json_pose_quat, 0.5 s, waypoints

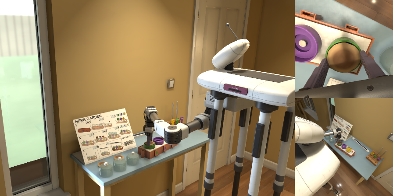R 581 232 95, 0 0 -100, -62 79 0, 66. Base. Camera -710 1349 900, 74 -62 -28, -64 -77 3
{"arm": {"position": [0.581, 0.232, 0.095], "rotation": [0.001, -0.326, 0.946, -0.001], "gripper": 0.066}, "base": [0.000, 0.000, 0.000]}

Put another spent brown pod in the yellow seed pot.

{"arm": {"position": [0.583, 0.237, 0.100], "gripper": 0.077}}
